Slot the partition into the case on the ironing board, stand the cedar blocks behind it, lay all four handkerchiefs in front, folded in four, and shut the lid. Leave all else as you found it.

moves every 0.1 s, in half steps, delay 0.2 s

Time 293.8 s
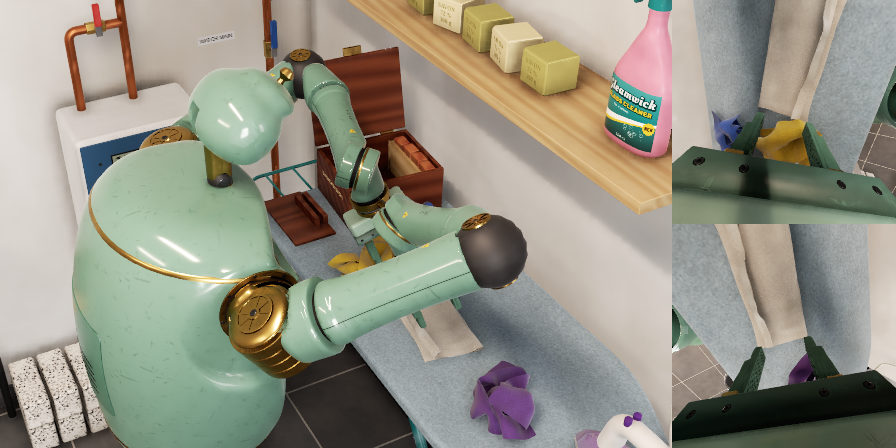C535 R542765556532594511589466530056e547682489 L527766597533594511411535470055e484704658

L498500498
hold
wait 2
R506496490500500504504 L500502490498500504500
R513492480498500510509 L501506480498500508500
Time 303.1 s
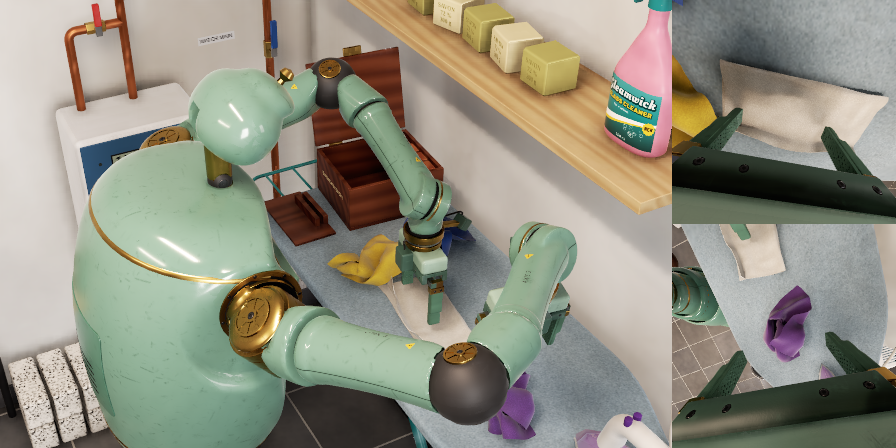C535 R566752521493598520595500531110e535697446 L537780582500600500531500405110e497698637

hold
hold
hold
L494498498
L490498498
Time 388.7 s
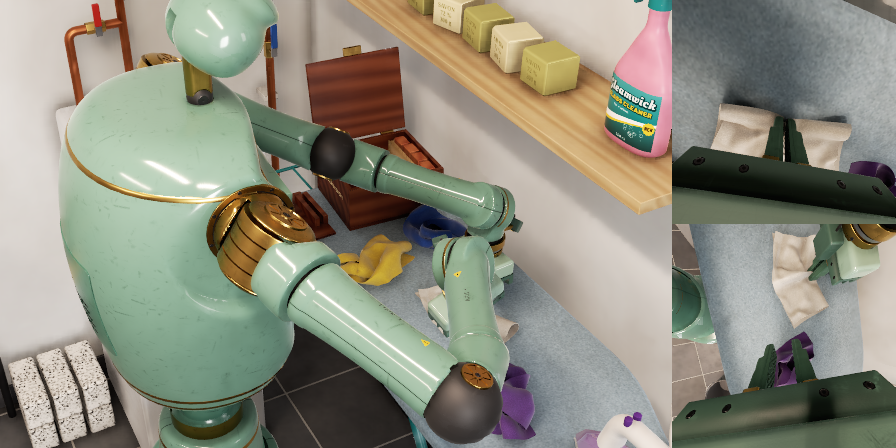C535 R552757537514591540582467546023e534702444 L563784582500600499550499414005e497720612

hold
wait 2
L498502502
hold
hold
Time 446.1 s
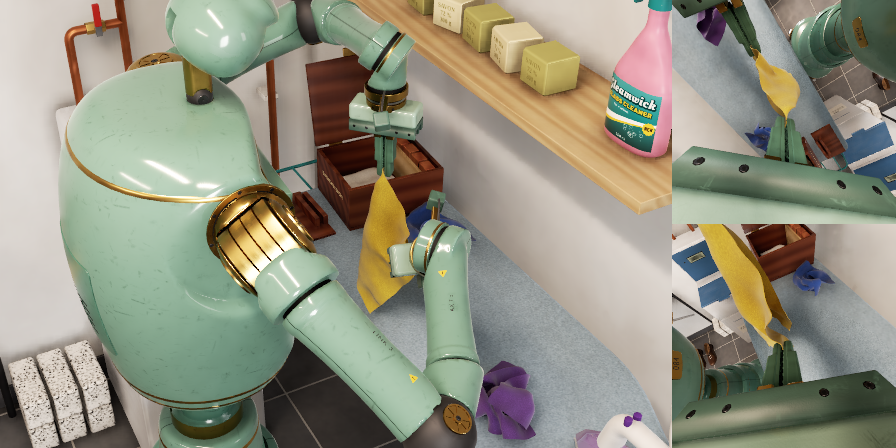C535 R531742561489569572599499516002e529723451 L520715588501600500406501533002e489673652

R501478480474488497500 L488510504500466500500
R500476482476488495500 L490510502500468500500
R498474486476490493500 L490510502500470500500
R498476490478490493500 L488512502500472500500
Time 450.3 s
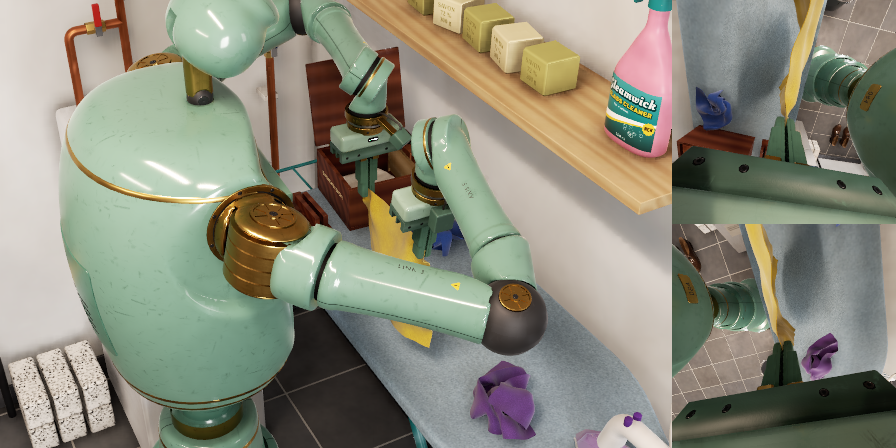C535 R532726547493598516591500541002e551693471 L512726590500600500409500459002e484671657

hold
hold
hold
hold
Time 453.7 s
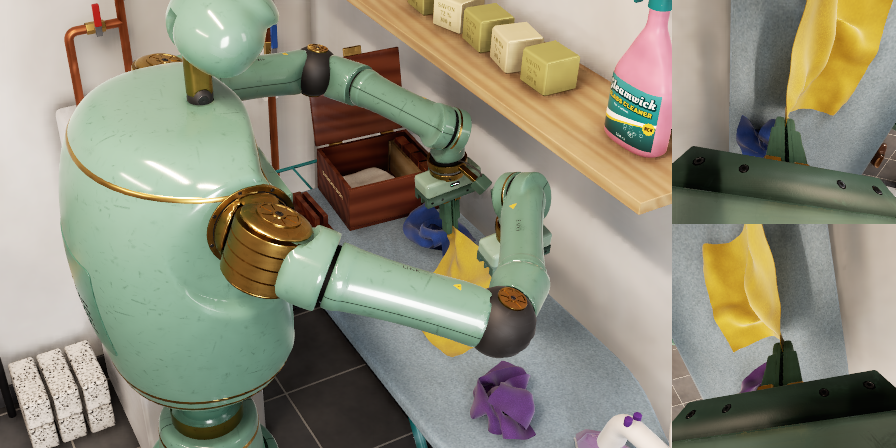C535 R573759564502598520590489541002e551706483 L552760608509600504409510459002e489698650

R528514513496500506500 L528512511498500506500
R526508513498500506500 L528510511498500506500
R526504511498500506500 L526506511496500506500
R524504511496500506500 L524504511496500504500
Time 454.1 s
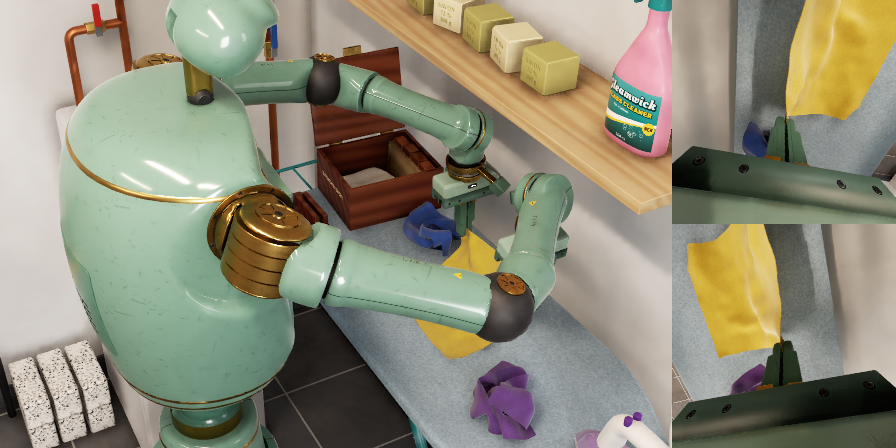C535 R579762567497598518591495541002e551706490 L559763612504600502409504459002e493701645

R520504509496500504500 L522504509498500504500
R512502506498500502500 L514502506
hold
R500498500
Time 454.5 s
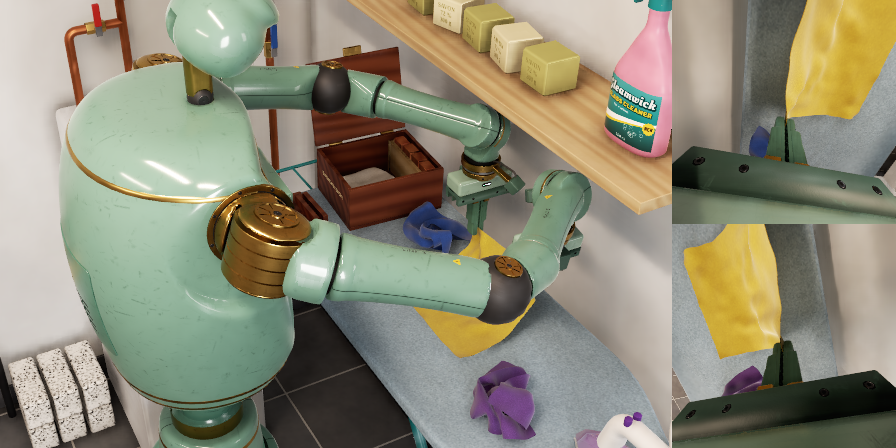C535 R584763570493598516591500541002e552705498 L564764614499600500409499459002e496701639

L498498500
hold
hold
R492496496502500496500e498510486 L492496496502500496500
R484494492502500494500 L484494492504500492500
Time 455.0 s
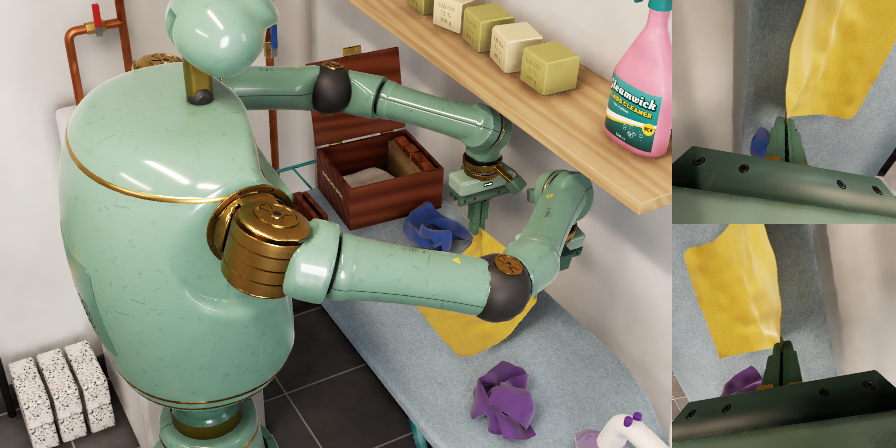C535 R584763570493598516591500541002e552705499 L564764614500600500409500459002e496701638

R478496489502500492500 L478496491504500492500
R476500487502500492500 L476498489504500492500
R476502487502500492500 L476502487504500492500
R474502487502500492500 L474502487504500490500
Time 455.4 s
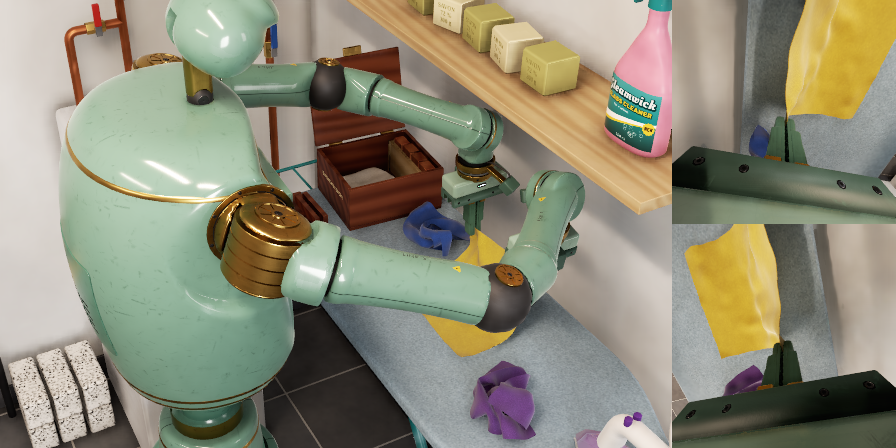C535 R582762568497598517591495541002e551706494 L562763613505600502409505459002e494701642

R472504485502502492500 L470502485504500490500
R468504485502502492500 L468504483504500490500
R466506483502500492500 L468506483504500490500
R465508481504500490500 L465508481504500490500
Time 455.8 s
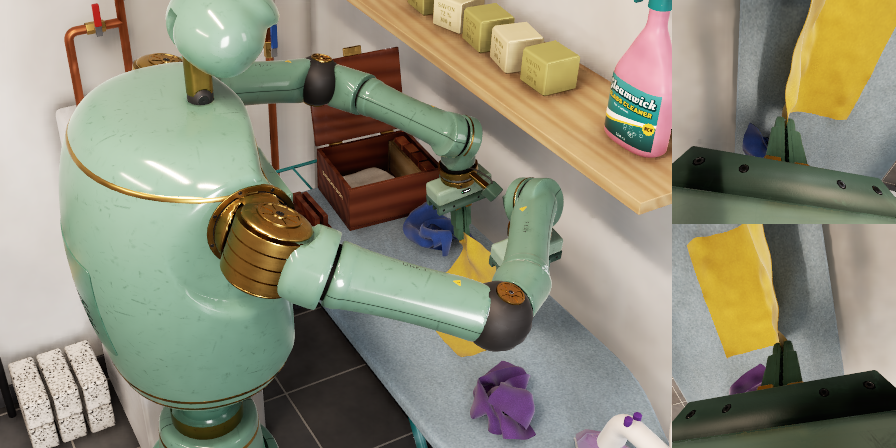C535 R577763565504598518591489540002e551708487 L556764610512599505410513459002e490702648

R465512481504500490500 L463512481506500488500
R463514481502500490500 L463514481506500488500
R463516481502500488500 L463516481506500488500
R463518481504500488500 L463518481506500488500
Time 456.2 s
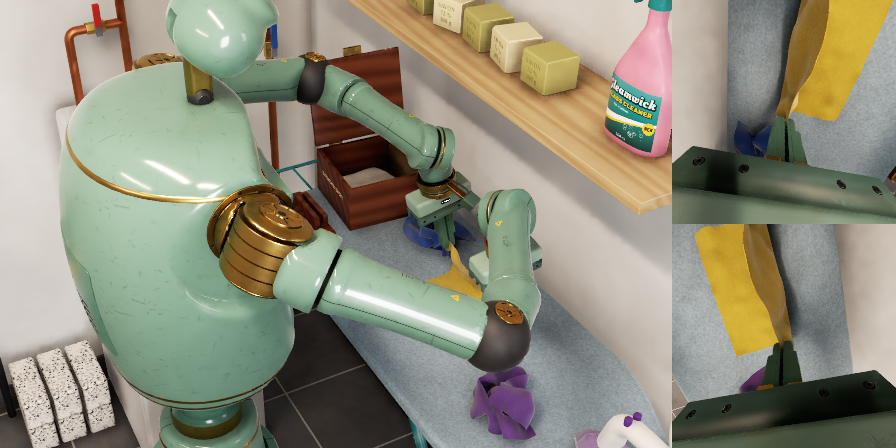C535 R569765562511597521590482540002e549710479 L549766606520598509411522460002e487703651

R466518483504500488500 L468518483506498486500
R470520483502500490500 L470520483506500486500
R472522487502502490500 L472522485506500488500
R476524489504502488500 L476524489506500488500
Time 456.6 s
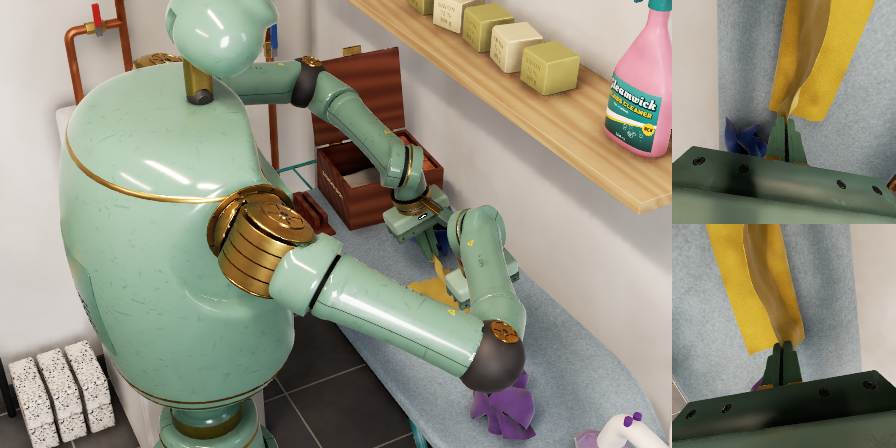C535 R562769558519595523588473539002e546713473 L542770602530595513414533461002e485706653

R480522491504500488500 L480524489506500488500
R482520490502500488500e504488494 L484520490506500486500
R484520496502500490500e524452509 L486522492506500488500
R488522498504500490500e535428525 L490522496506500488500
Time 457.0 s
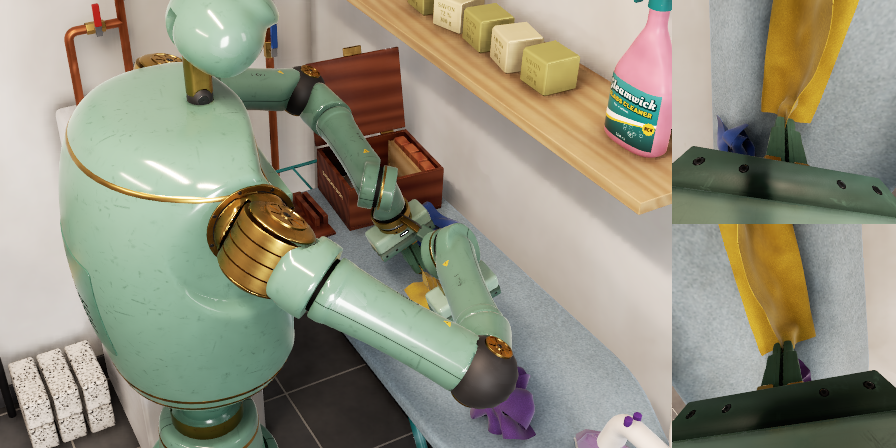C535 R557774555527593524586465538002e544716470 L537775599538591517417542462002e483711653

R486522502504500492500e541408549 L492522496506500490500
R492518494502500494500e540394563 L492518496504500490500
R500510486498502496500e523426547
Re508468516
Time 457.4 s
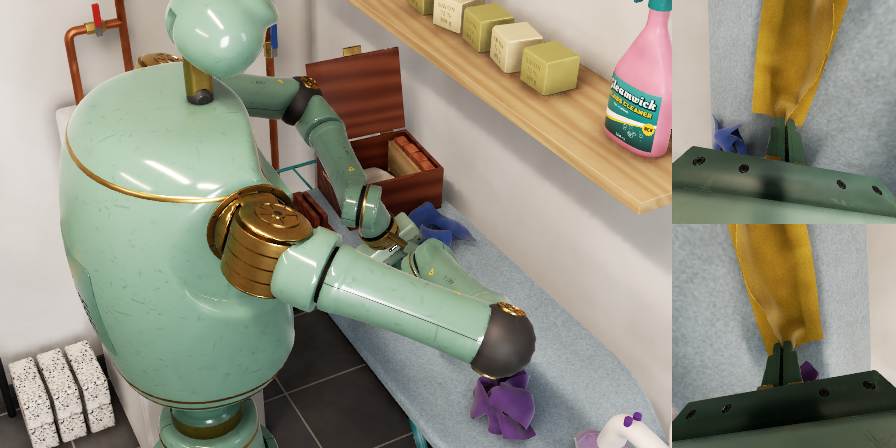C535 R554779555535590527583457537002e550703475 L535779598546586521421550465002e482715651

hold
R500500498
hold
hold
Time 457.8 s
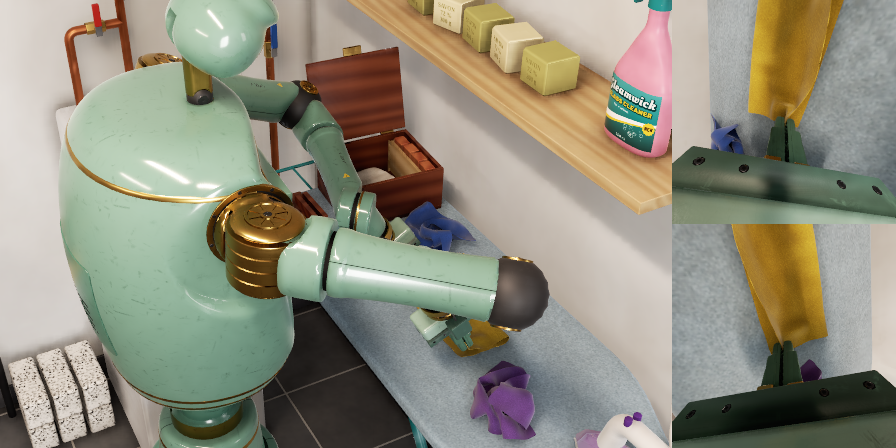C535 R554780553536590526582456537002e553693481 L534781598548585521423553465002e481717651

hold
R498498500500500500510 L500498500500500500510
R498498500500500500518 L500496500500500500518
R500496500 L498494500
L496494498
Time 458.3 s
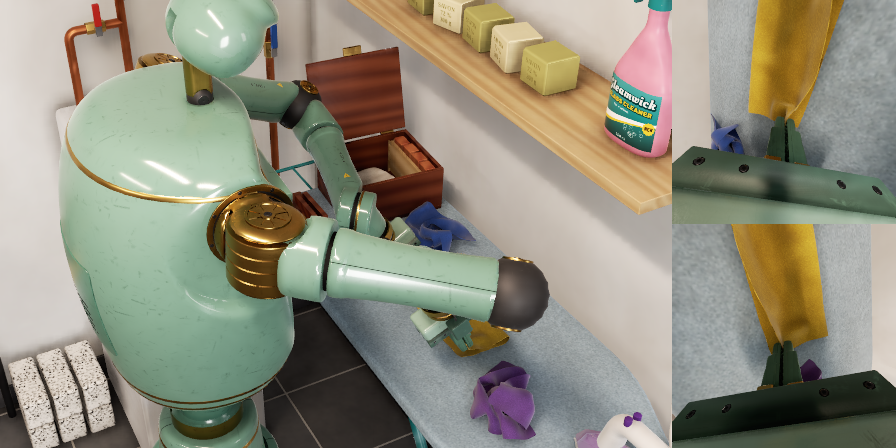C535 R554780553536590526582456537005e553693481 L534781598548585521423553465010e481716651

R494496498500500502500 L488492494
R490496496 L480488491500500500503
R488494494498500504500 L476484489500500502500
R488494494498500504500 L478480489498500504503
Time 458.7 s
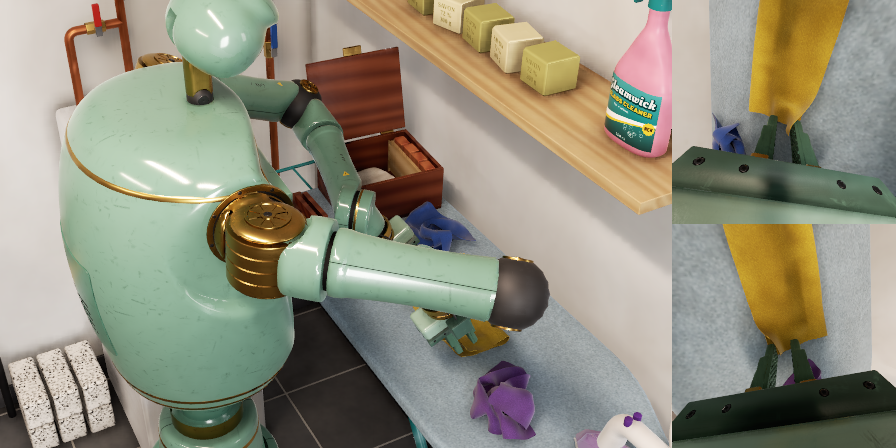C535 R554779553536590526582457537020e553692481 L533779597548585521423553465020e481716651

R490494494498500504500 L482474488496500508500
R488496494496500506500 L486470488496498512503
R488494494 L494472490494496512500
R490492494498500504500 L500474490494492512503
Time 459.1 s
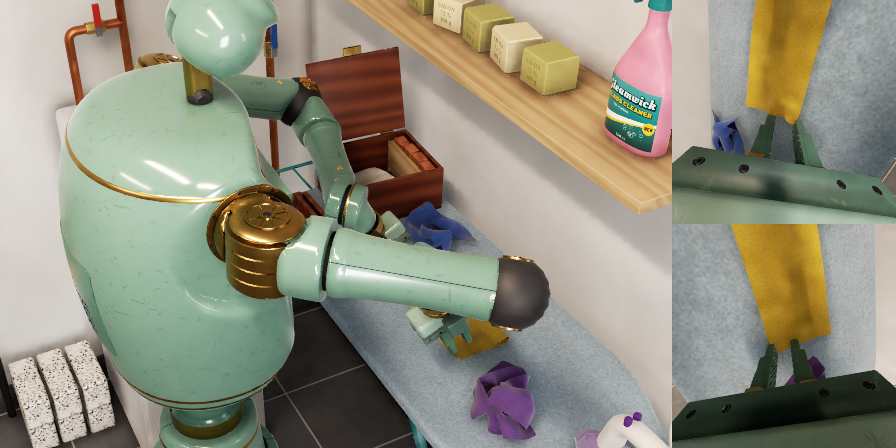C535 R551778552533591525584459537020e553692480 L529775595545587520421550464026e482715652

R492488494498500506500 L504482494494484512500
R492486494498500506500 L510486494492478510503
R494484494496500506500 L514490496492476510500
R494482494496500506500 L516488496492474510503
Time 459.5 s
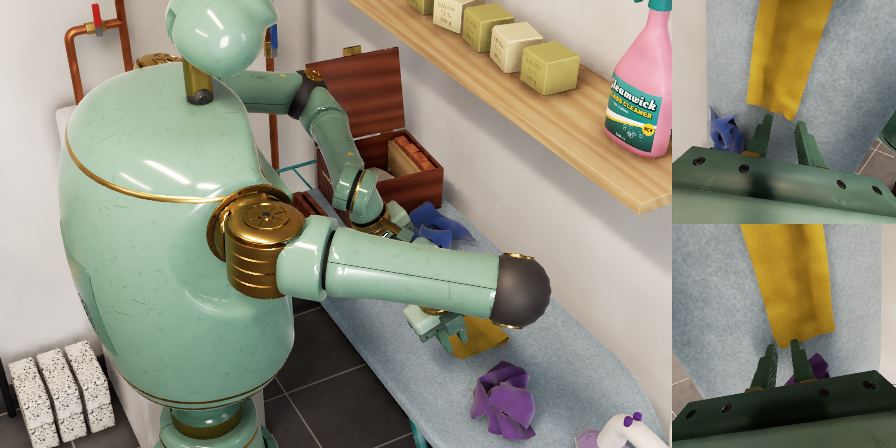C535 R549777551530593523585464538020e553690479 L528770593536591519420541457032e485711650

R492482494496500506500 L516488496492472510500
R492482494498500506500 L516488494492470510504
R494480494498500506500 L516486492492470510500
R494480492498498508503 L518486494490470510504
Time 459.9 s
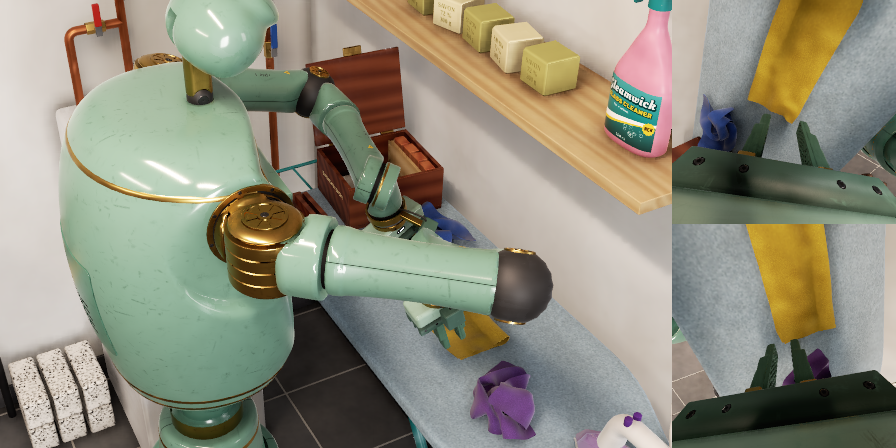C535 R548773550525594521587468539020e553687478 L532768592526595519427532440038e488708647

R496482490502498508500 L520490491490468510500
R500484488506498508500 L524494491490468510505
R502484484506498508500 L528498489488468506500
R502484484508498508500 L532502487488466504505
